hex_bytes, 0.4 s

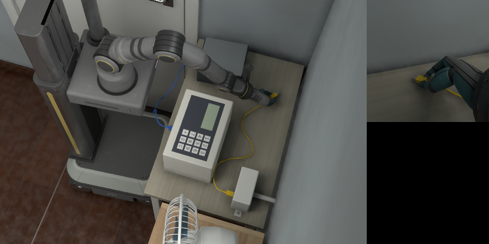R 320 1719 920, 57 69 44, 61 0 -80, 3, tips 14 28 104, 13 50 105, 6 37 55. Base. Camera 1742, 0 90 43, 100 0 0

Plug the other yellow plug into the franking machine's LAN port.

9D690B4DC800800800FFF7DE73D8747D98AE87780180E7ED800800800
